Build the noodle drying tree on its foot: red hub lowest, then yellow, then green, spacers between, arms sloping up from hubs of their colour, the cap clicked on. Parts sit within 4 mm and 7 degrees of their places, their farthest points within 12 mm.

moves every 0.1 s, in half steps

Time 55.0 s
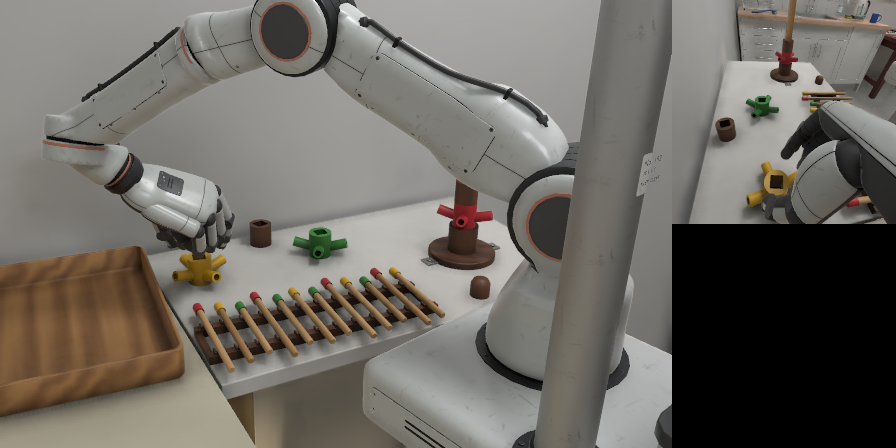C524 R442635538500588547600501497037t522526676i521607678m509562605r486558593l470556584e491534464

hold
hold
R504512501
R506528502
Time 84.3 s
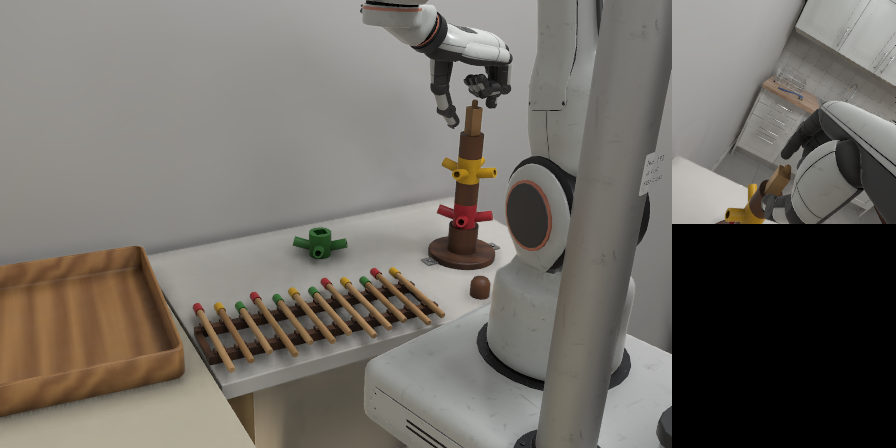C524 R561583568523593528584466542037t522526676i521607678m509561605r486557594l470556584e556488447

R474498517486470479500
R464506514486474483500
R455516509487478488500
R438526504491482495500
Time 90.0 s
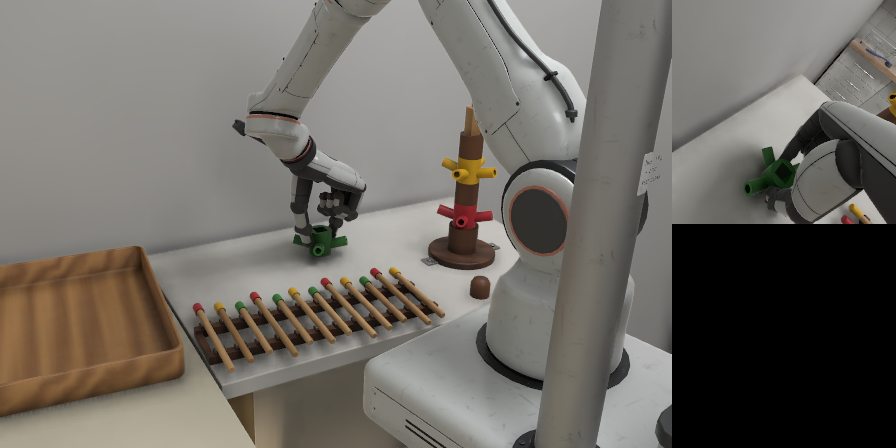C524 R495643567495600506576499565020t521536676i521593678m509563590r486559580l469559573e524511478

R504450499501502504500
R509440499500502506500
R523428499500500506500
R540422500499498504500
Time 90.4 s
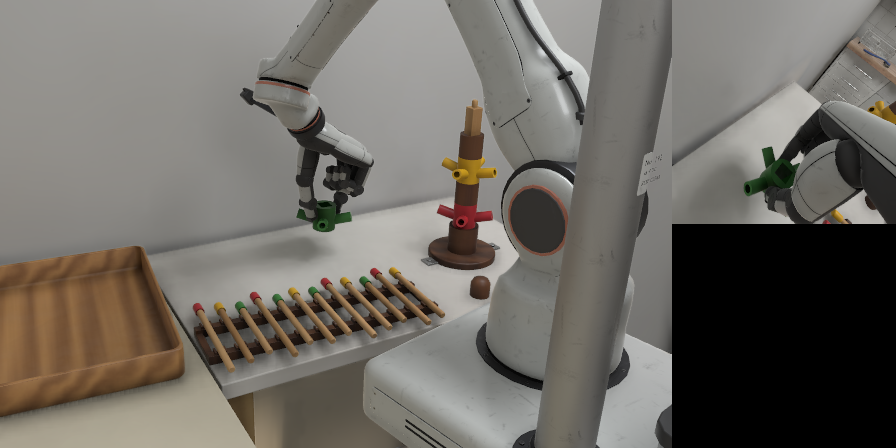C524 R498629567491599507576502565021t521536676i521593678m509564589r486560580l469559572e530504472

R552420501498494499500
R560418502499490496500
R565418501500488494500
R565418501499488491500
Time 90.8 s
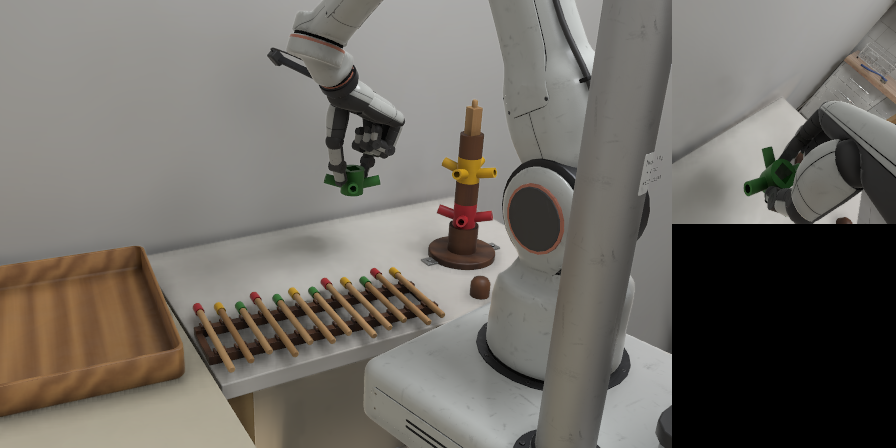C524 R511611568494600506571500571021t521536676i521593678m509564589r486560580l469559572e541495463

R565420501499490491500
R565420501501490490500
R566418502501488490500
R566418502501488490500
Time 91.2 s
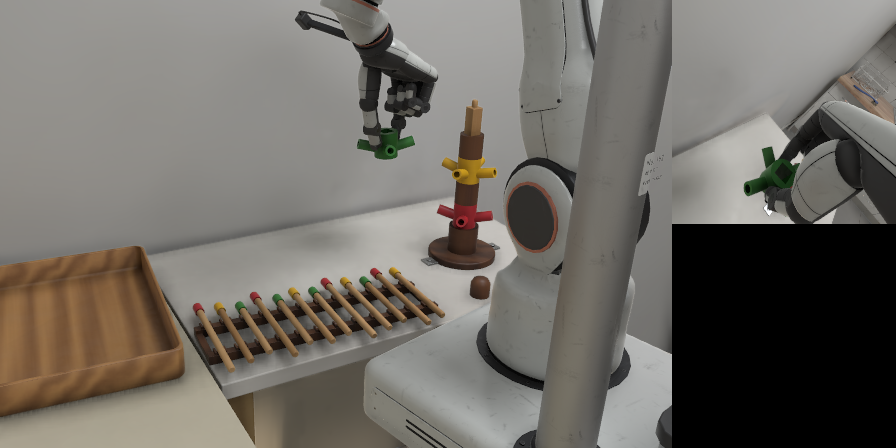C524 R526594568500600506564496577021t521536676i521593678m509564589r486560580l469559572e550490453

R566420502501490490500
R568420502501492490500
R569420500500492492500
R570422498500494494500
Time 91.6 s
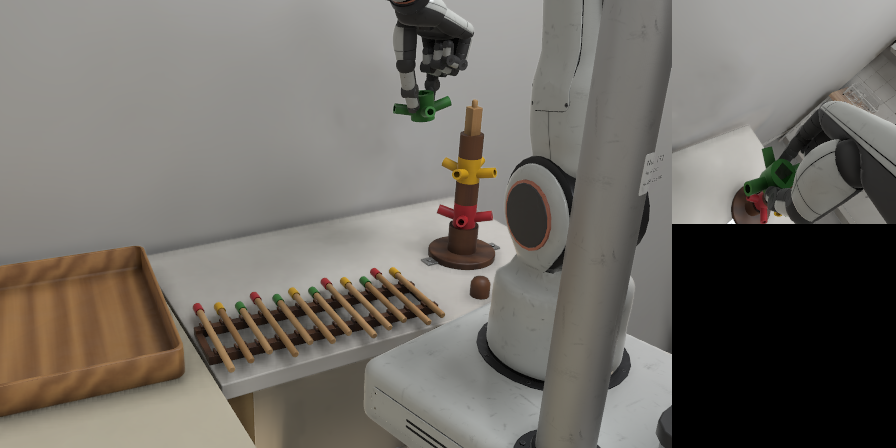C524 R541576568505600507558492581021t521536676i521593678m509564589r486560580l469559572e557487443

R572428497501500496500
R575436496501508498500
R569450492499512502500
R561464492499512504500
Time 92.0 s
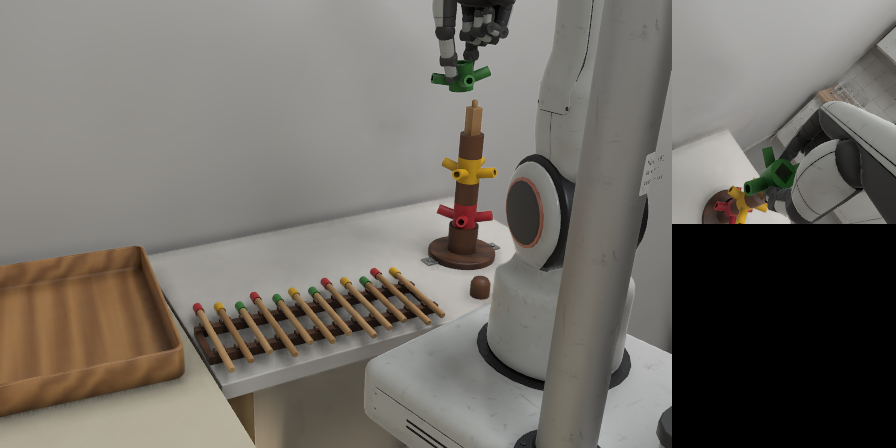C524 R556564567505600506562492578021t521536676i521593678m509564589r486560580l469559572e561486436

R546478493500514506500
R531488495499516510500
R518494497501514511500
R509500499501512511500t501520495
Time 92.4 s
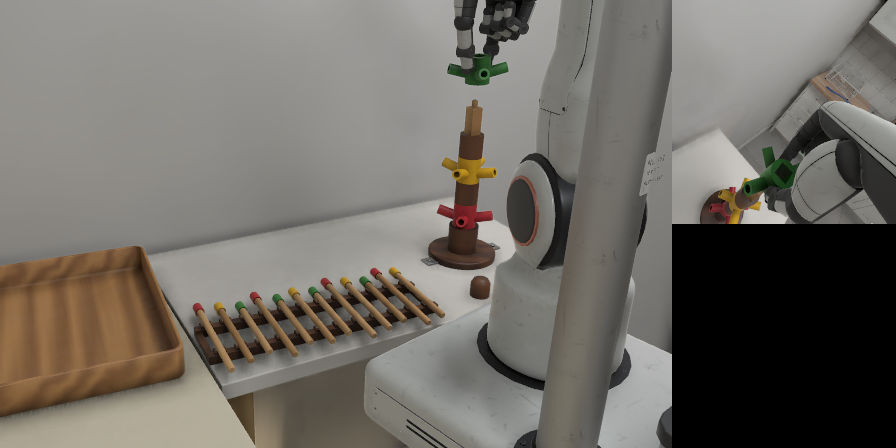C524 R562562566497600506571497571021t521536676i521593678m509564589r486560580l469559572e562486434

R503512497500508506500
R501524498
R500528500
R500524500500500500500
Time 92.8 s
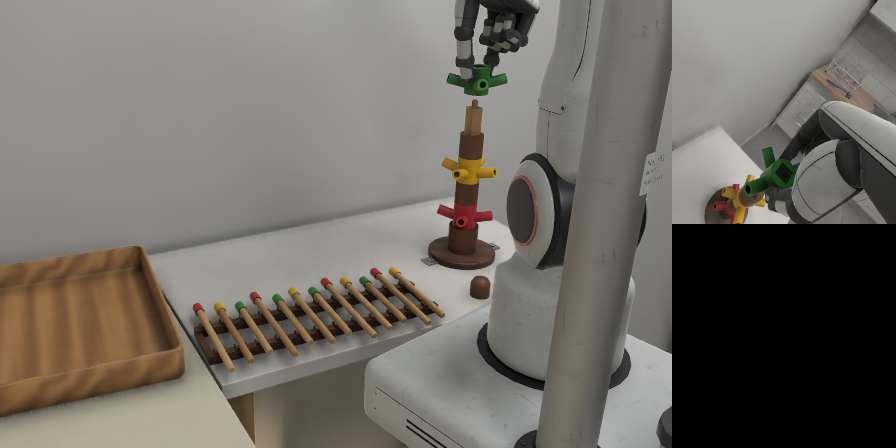C524 R562567566496600506572499569021t521536676i521593678m509564589r486560580l469559572e562486436

R501512498
hold
R501498498
hold
R500500500
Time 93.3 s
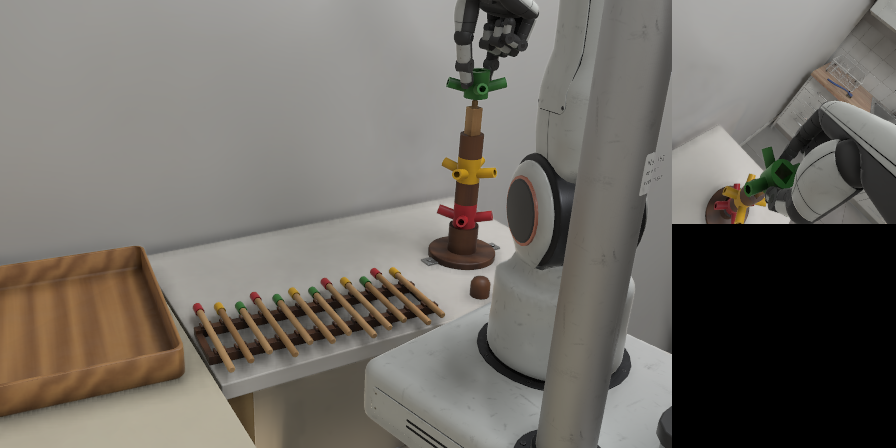C524 R562568566496600506572499569021t521536676i521593678m509564589r486560580l469559572e562486436

R502510501502502501500
R501518503
R501520503500502500500
R499512502
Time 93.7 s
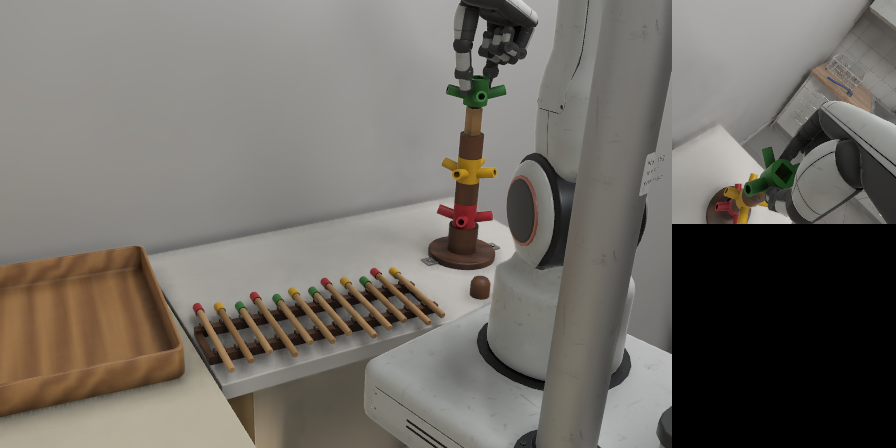C524 R562572567496600507573499568021t521536676i521593678m509564589r486560580l469559572e561486437

R501510498
R501510498
R501512498
R501512498
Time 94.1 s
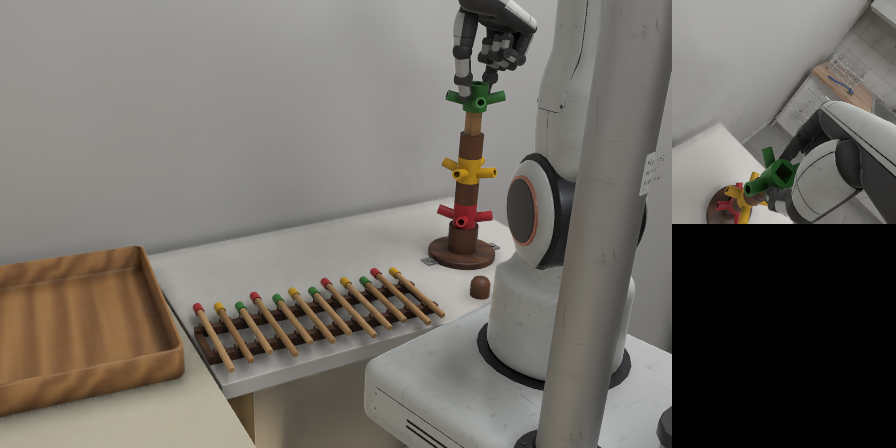C524 R562574567496600507573499568021t521536676i521593678m509564589r486560580l469559572e561486438

R501508498
hold
hold
R500512500
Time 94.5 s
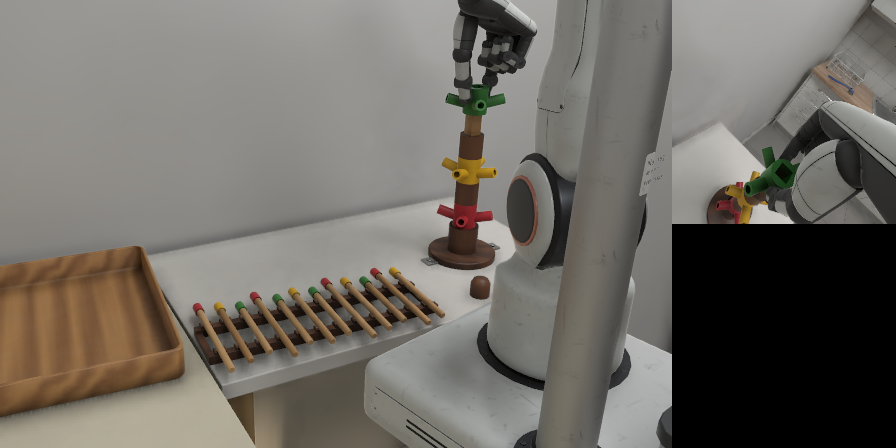C524 R562575567496600507573499568021t521536676i521593678m509564589r486560579l469559572e561486438

R500528500
R501538498
R501534498
R501528498
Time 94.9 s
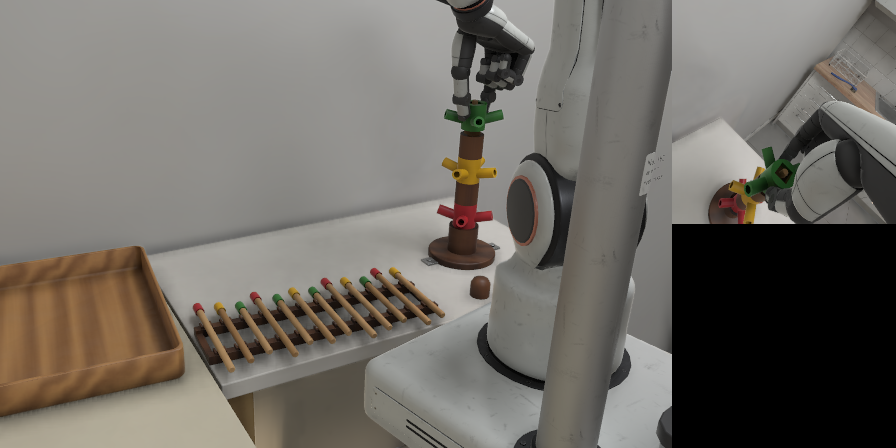C524 R562583567496600507573499568021t521536676i521593678m509564589r486560580l469559572e561487440

R501520498
R501510498
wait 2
Rt501510498i502489498
Rt500499500i500499500
Ri500501500
Rt500499500i500501500
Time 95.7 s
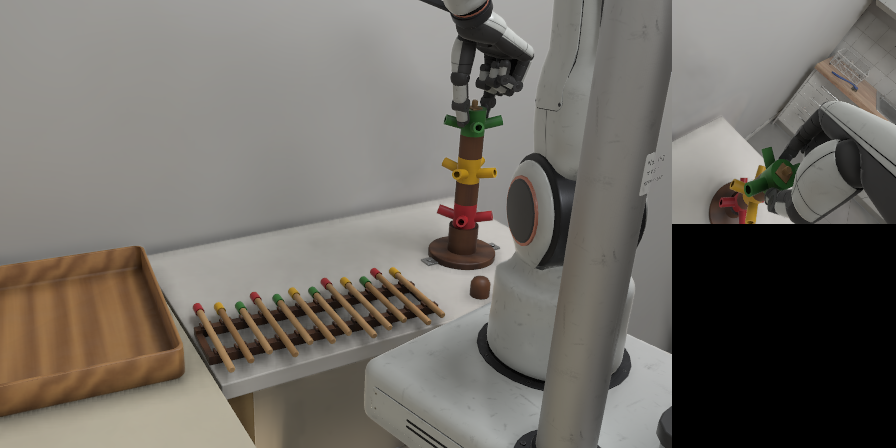C524 R562585567496600507573499568024t521535676i521595678m509564589r486560580l469559572e561487441

Rt500499500i500502500
Rt500497500i500502500
Rt500491500i500510499m500499506r500500504l501498503
Rt501492500m500499508r500498505l501496505
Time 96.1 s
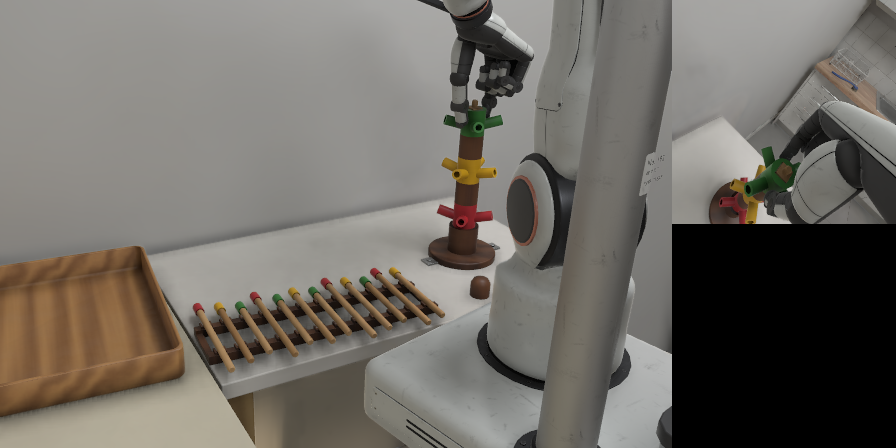C524 R562585567496600507573499568032t520529676i521602678m509563593r486560582l469558574e561487441

Rt501496500i500507500m500500508r500496506l500499506
Rm500500508r500498508l500499504
Rm500499507r500500506
Rm500499506r500500506l501500502
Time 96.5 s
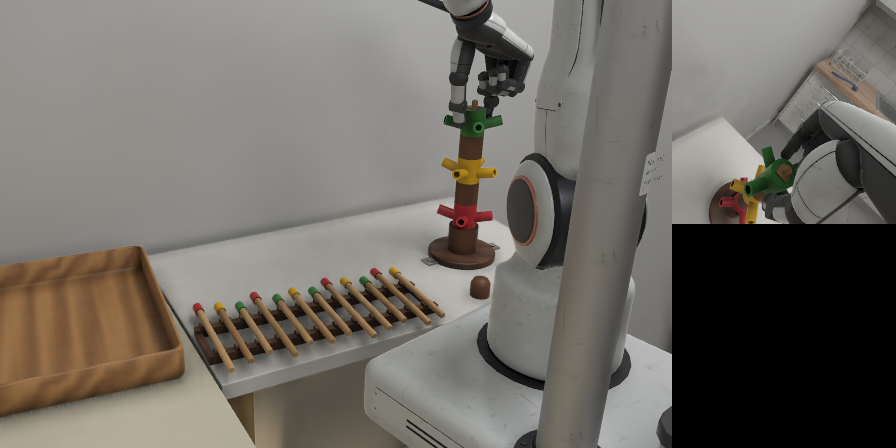C524 R562585567496600507573499568036t521527676i521606678m509562603r486558590l469556579e561487441

Rl501500502
Rr500500503l501500502
R501492498l500500502
R501476498l500500503
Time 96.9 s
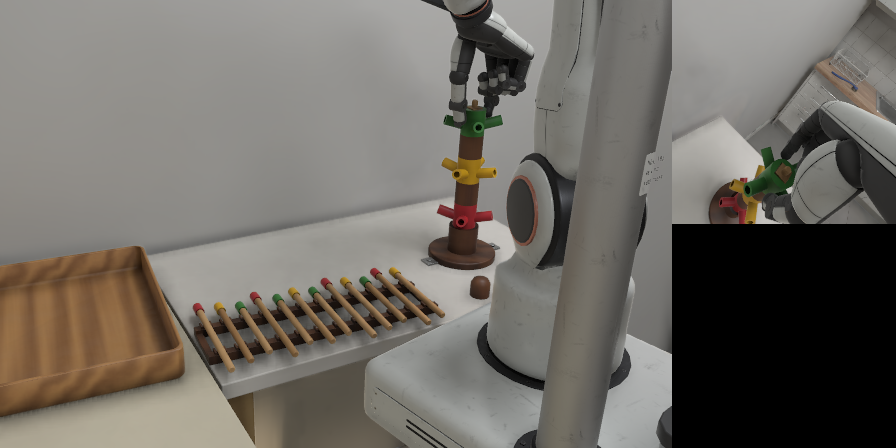C524 R562584567496600507573499568036t521527676i521606678m509562605r486557594l469556582e561487441

R501466498
R501464498
R496466492l501499501
R489466488
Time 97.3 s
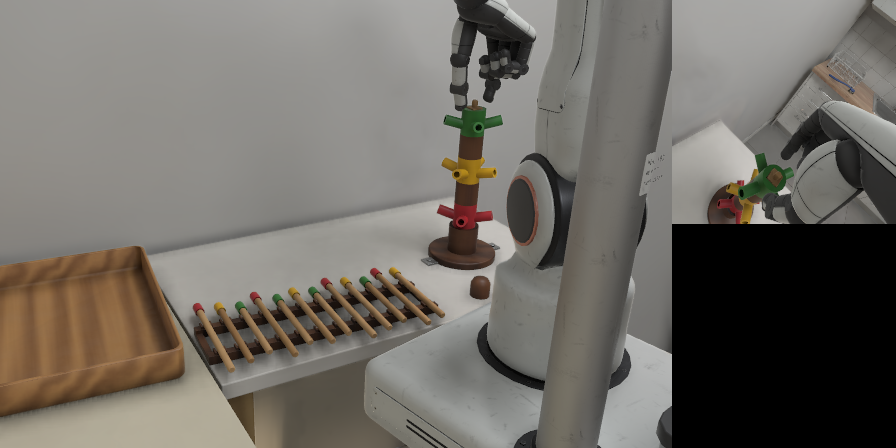C524 R562576566496600507573499568036t521527676i521606678m509562605r486557594l470556584e561486438

R486470485
R490478486
R495486490
R497494495
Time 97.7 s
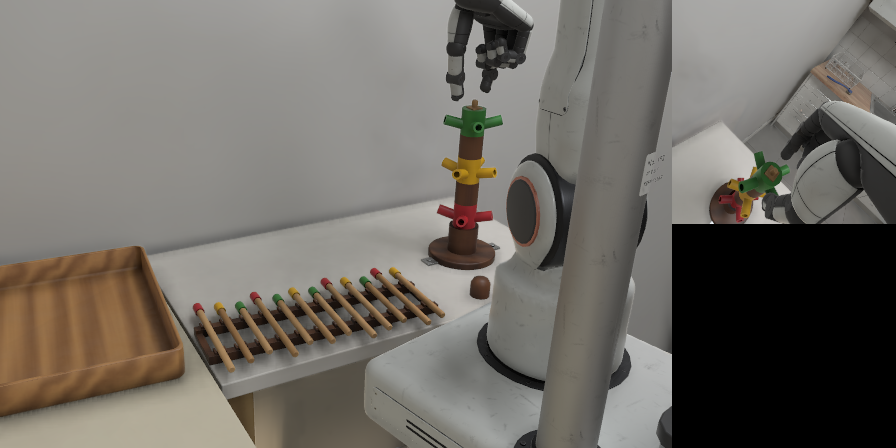C524 R560572564496600507573498568036t521527676i521606678m509562605r486557594l470555585e562486435

hold
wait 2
Rt500499500i500502500
Rt500490502i500512502
Rt500475502i500525501
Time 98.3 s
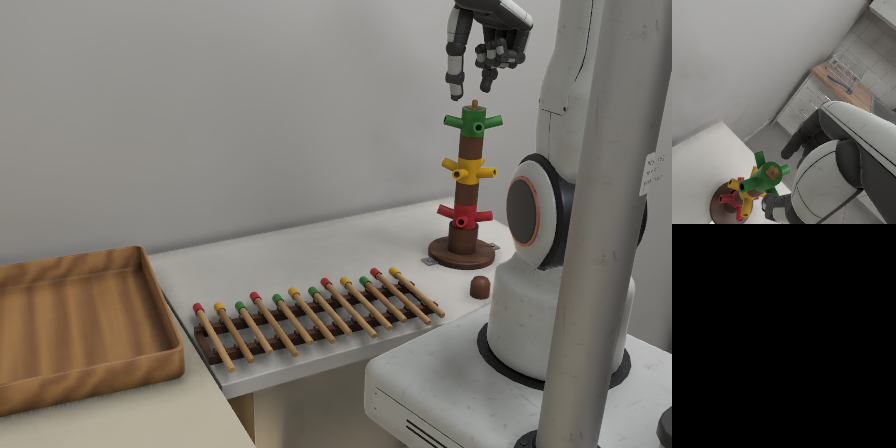C524 R560572564496600507573499568040t521525677i521610679m509562605r486557594l470555585e562486435

Rt500464499i500535498
hold
Rt500481497i501517497
hold
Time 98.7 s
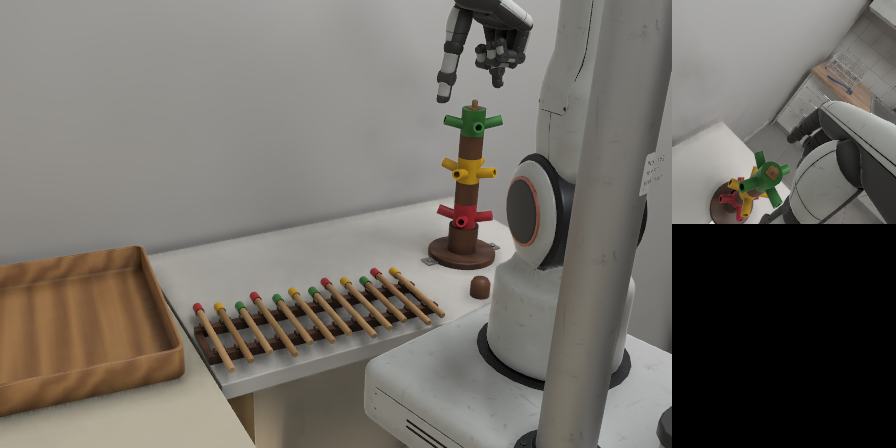C524 R560572564496600507573499568094t521488676i521646677m509562605r486557594l470555585e562486435

hold
hold
R495500496499494497500t500509502i499495502
R487504494495486494500t500515501i499489502
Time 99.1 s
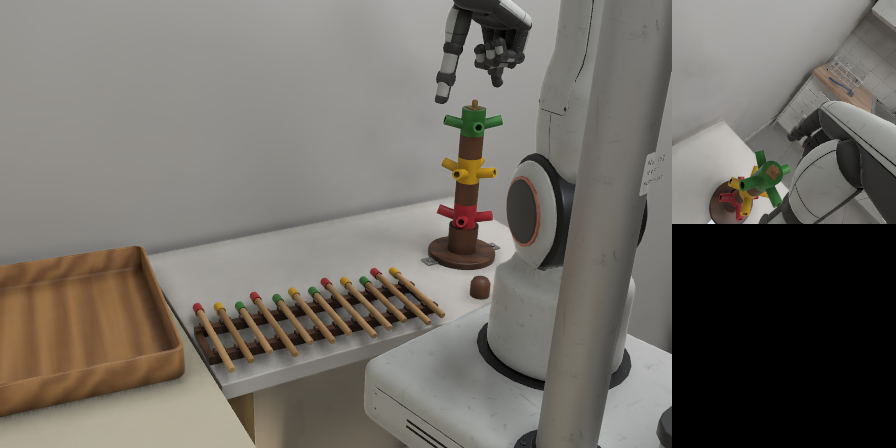C524 R559572564497600506571498570093t522490677i521646677m509562605r486557594l470555585e562486435

R478506491492478491500t500514501i500489502
R470508489491470489500t500510500i500491500
R465510485487462488500t500510500i500497498
R460512481486458485500t500511500
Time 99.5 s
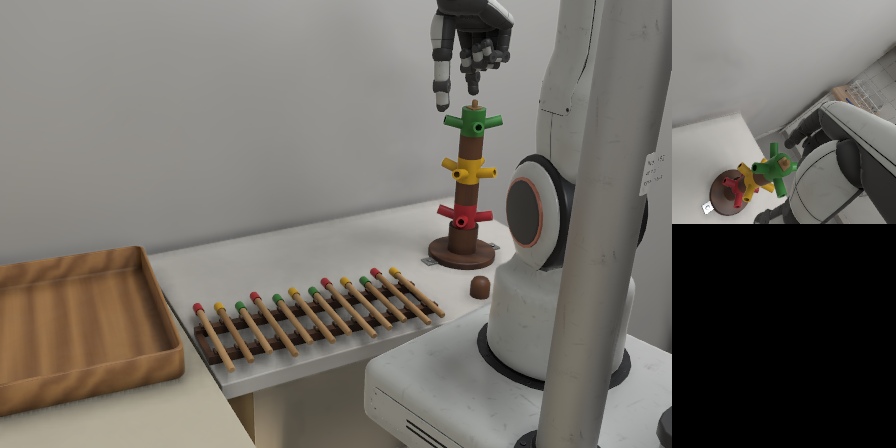C524 R552575560506600497551499586070t522505677i521631679m509562605r486557594l470555585e561486434

R456514480486458485500t500510500i500495499
R455516478485458487500t500510500i500490500
R452520473485458489500t500509500i500489500
R447524467482458490500t500509496i500489500
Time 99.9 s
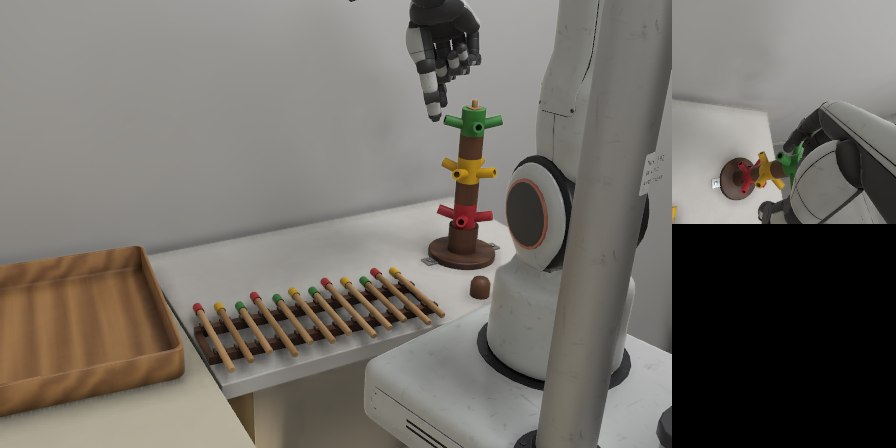C524 R543579555519598490522506597052t522518677i521621678m509562605r486557594l470555585e561486434

R442528463480458492500t500508492i500489496
R437532460479458494500t500506492i500489490
R436536455478458495500t500500499i500495495
R436538451476460497500t500496505i500497493
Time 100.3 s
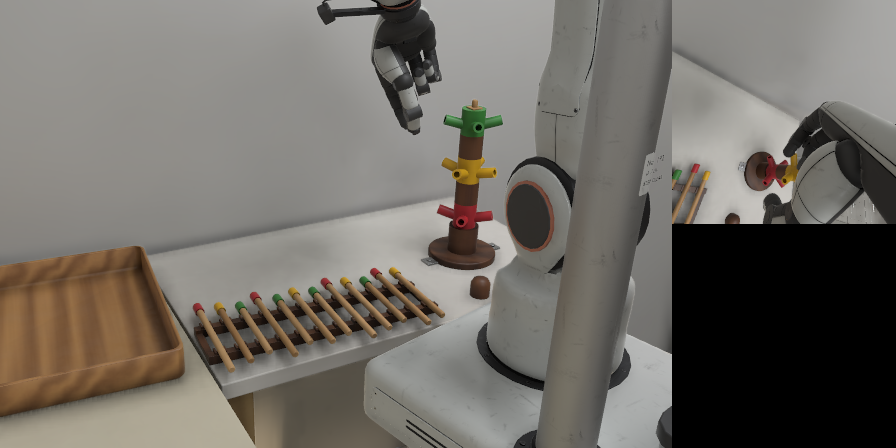C524 R529586545531594483490521597040t522524671i521609671m509562605r486557594l470555585e560486436

R432540448473460498500t500498503
R431540447475460499500t500498503
R429542445475458501500t500501499
R431540445476460503500t500504493
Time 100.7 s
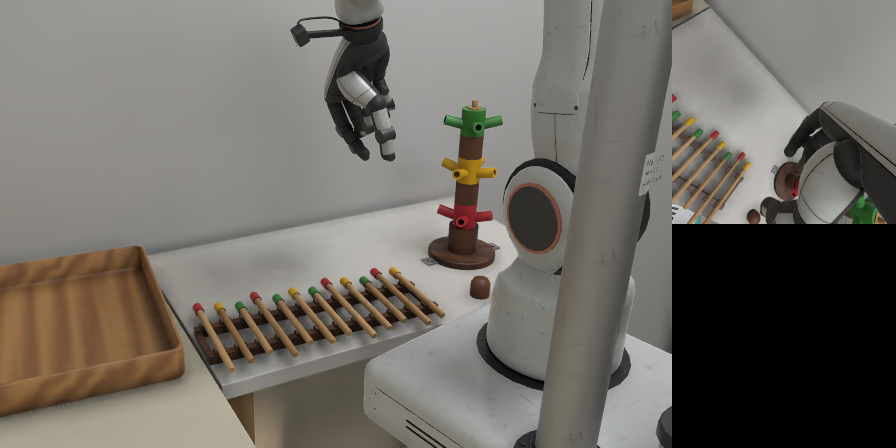C524 R515595534540589477462539584041t522522674i522607667m509562605r486557594l470555585e556487440

R431540445475460505500t500505496i500498500r500500499
R429540445475458505500t500507498i501495500m500500497r500500497l500501497
R429542445477460507500t499500496i500501500m500500501r500499500l500501500
R432542443478460510500r500500501l500500501
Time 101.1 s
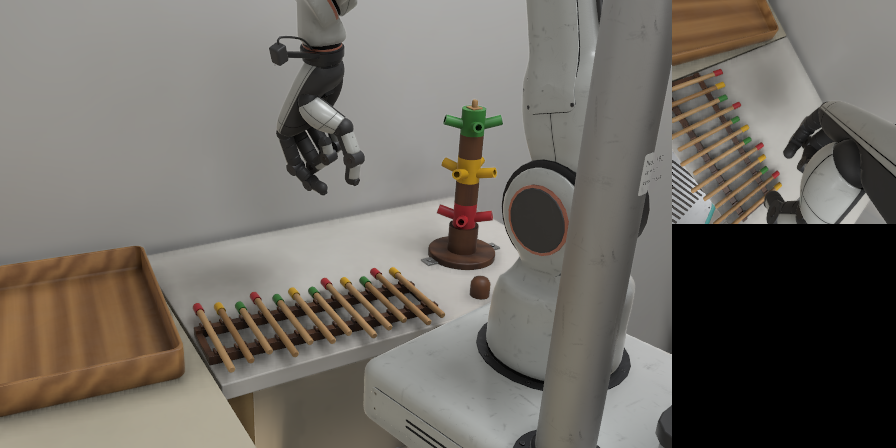C524 R499604522546586476438550560034t522528668i522605667m509562604r486557593l470556583e551488445

R432540443478460510500i499503500
R430540443477460512500
R430540443479460512500
R430540441479460514500
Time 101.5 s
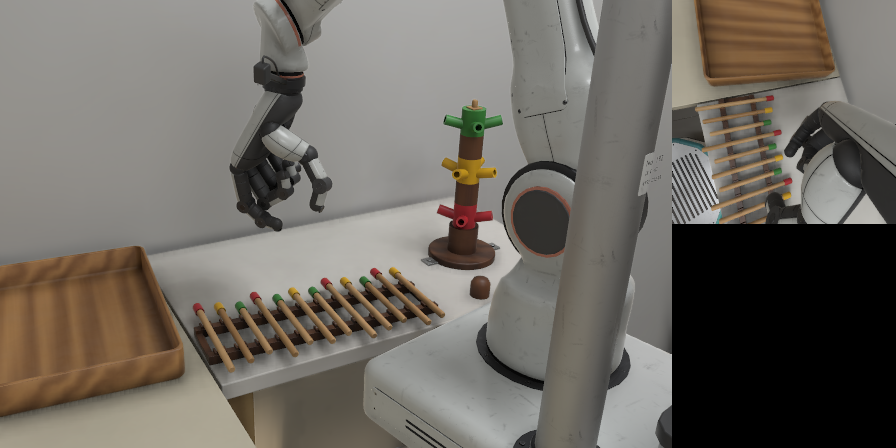C524 R484613509549585479420553528037t521526665i521607667m509562606r486557594l470555585e543491451

R429540438478460516500
R430540441480460517500
R432540443481462519500
R434540444481462519500
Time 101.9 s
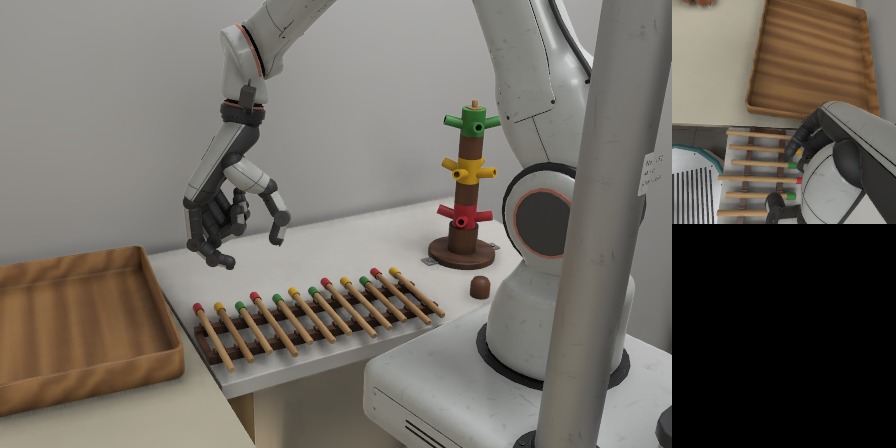C524 R468622497545587482411545494037t521526665i521607667m509562606r486557594l470555585e534495457

R443538449484464518500
R453536456486466517500
R467532471490472514500
R481528481493476508500
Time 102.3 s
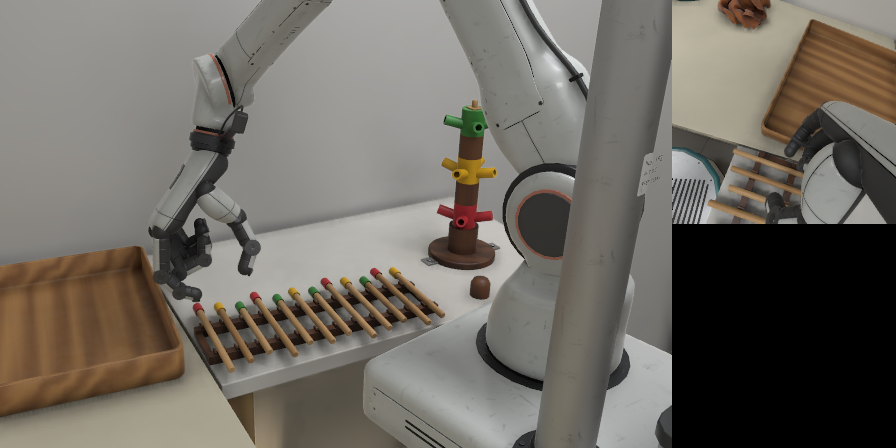C524 R458630489542590486413536467037t521526665i521607667m509562606r486557594l470555585e525501461

R492528491496486505500
R499532496499494504500
R503530499
R503524499
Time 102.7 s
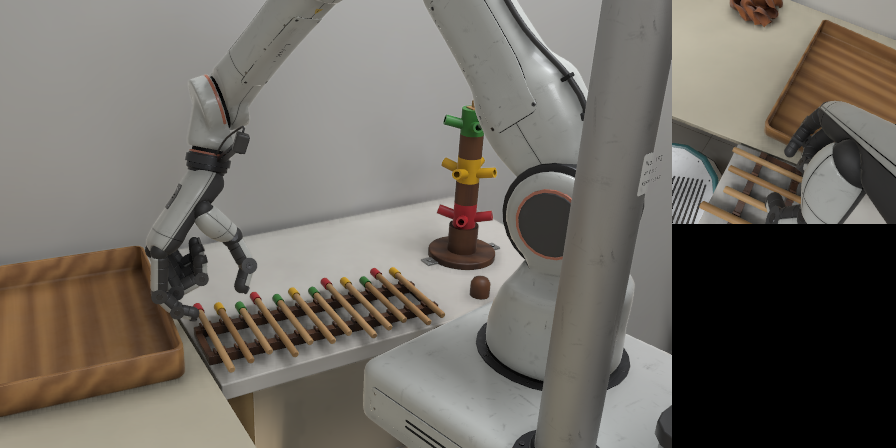C524 R457637488541590488414534462037t521526665i521607667m509562606r486557594l470555585e521504463

R502512501
R504502501500500500500
hold
hold
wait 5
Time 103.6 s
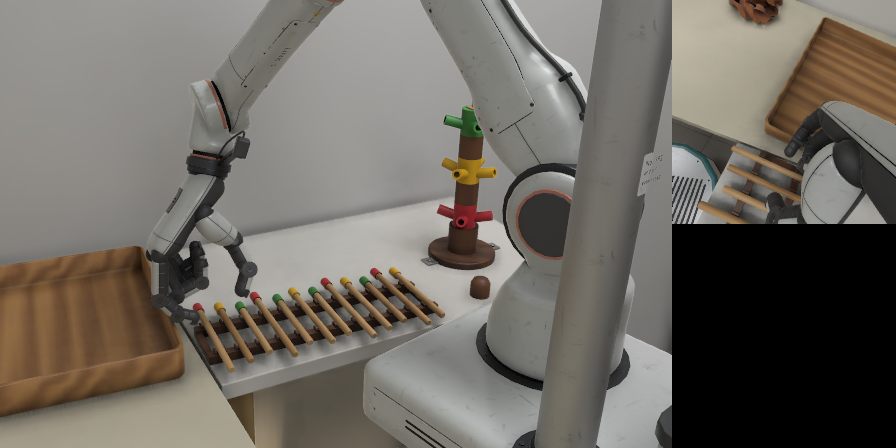C524 R457638488541590488414534462037t521526665i521607667m509562606r486557594l470555585e520505464

R504512499
R506526500
R510530503
R513524504
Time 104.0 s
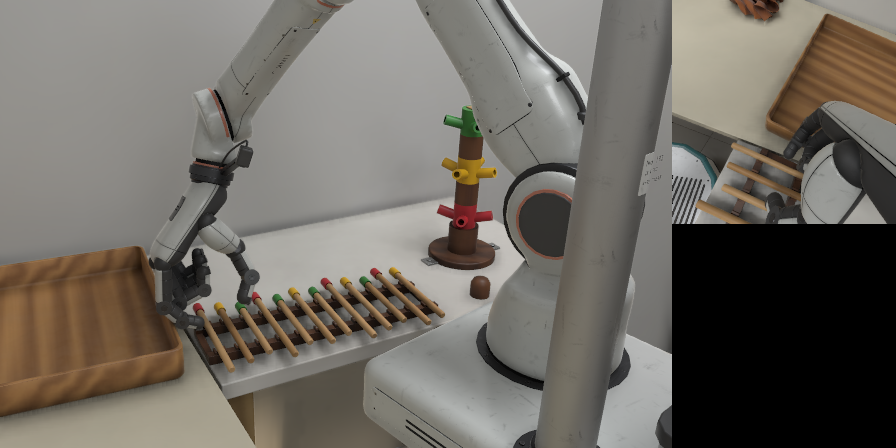C524 R458642489541590487414533462035t521526665i522602666m509562606r486557594l470555585e519506465

R517516505502500501500i499506501
R521510506i499507501
R523504507i499506501
R523498507i500502501
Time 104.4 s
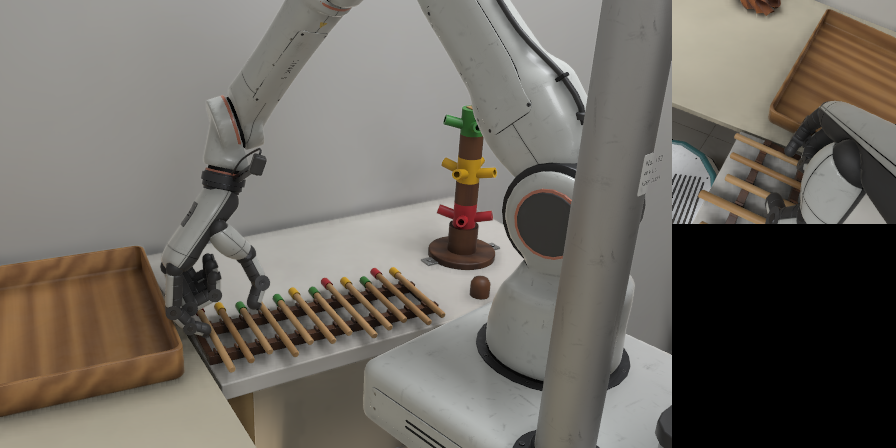C524 R462645490540591488413533462039t521526665i521610667m509562606r486557594l470555585e520506466

R524496510i500499500
R524498510i501497500
R522498509
R519498506i501497499
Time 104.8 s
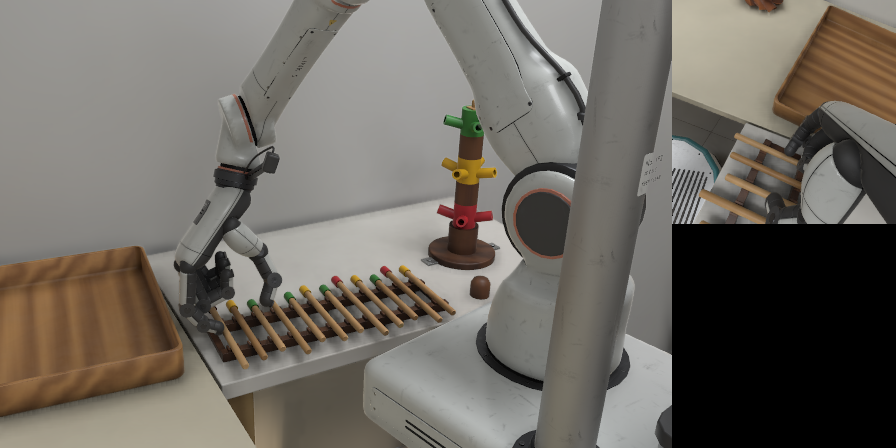C524 R466644492540591488414533462038t521526665i521609668m509562606r486557594l470555585e522505467

R511498504i500497499
hold
hold
hold
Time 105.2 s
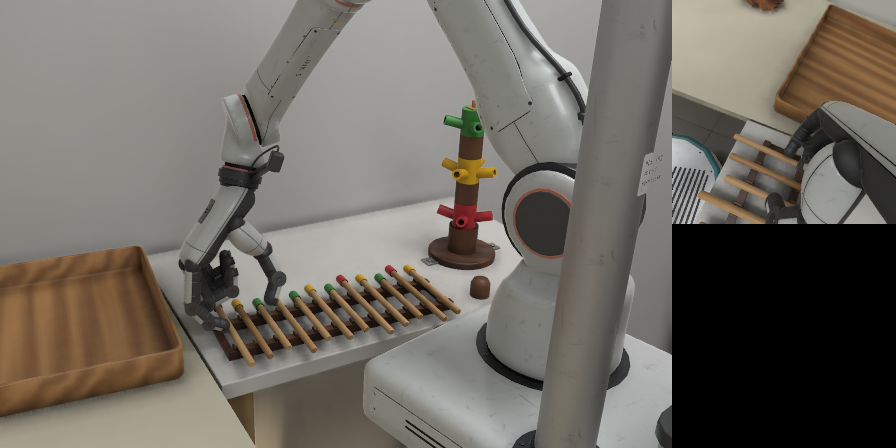C524 R467644493540591488414533462038t521526665i521607667m509562606r486557594l470555585e523505467

R497486497t500501499
R492476493t502507490
R488470492t503512490i500501500
R487474494t503511492i500501500
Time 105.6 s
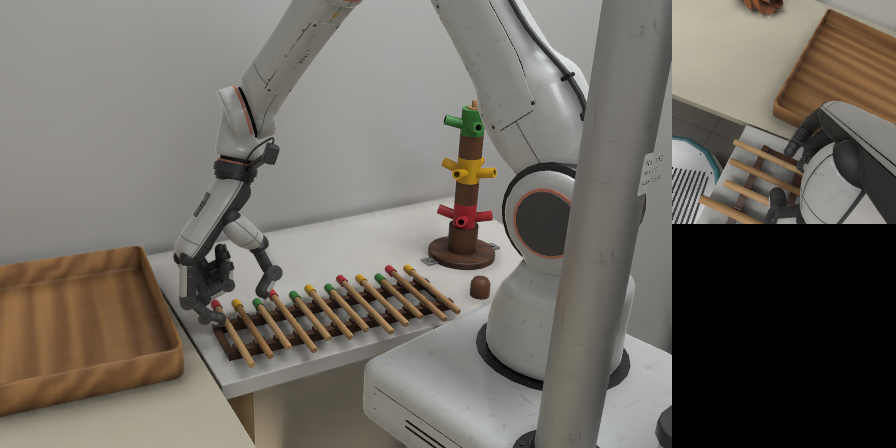C524 R466641492540591488414534462030t523533657i521606667m509562606r486557594l470555585e524503465

R492482493499500502500t501508497
R497494489497500503500
R501502482496500507500t500502500
R501504475495500511500
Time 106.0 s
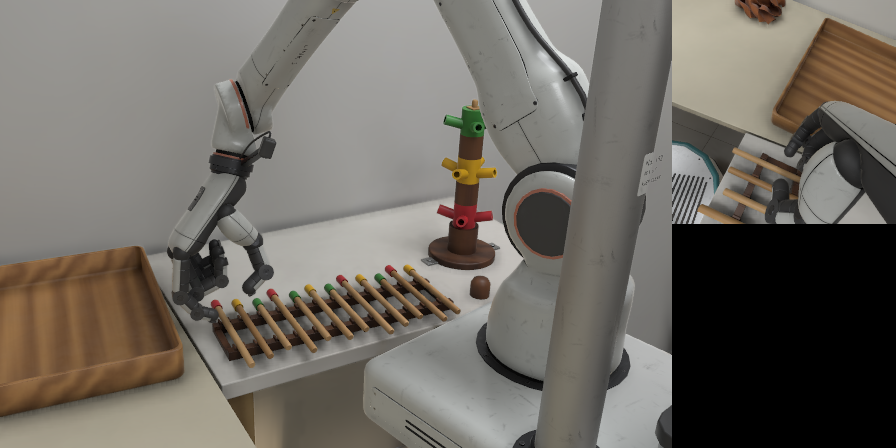C524 R464639489538592487413531462023t524540654i521607667m509562606r486557594l470555585e524503464

R503504478495500509500t501501500
R502506488498500506500t500502500
R502516494499500504500t500504500
R503526499t499497500i500498500
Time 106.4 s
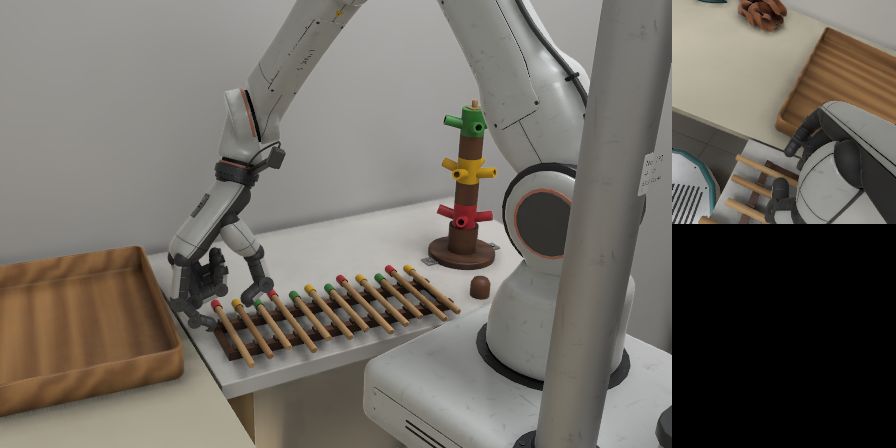C524 R464641486534593485412526461021t524542655i521607667m509562606r486557594l470555585e525502464

R503526499t500500499i501493499m500500497r500500498l500500498
R502520501t501500500i501495491m499500500r499500500l501500500
R502510501t500507500i502492490
Rt500506501i502493493m500500501r500500501l500500501
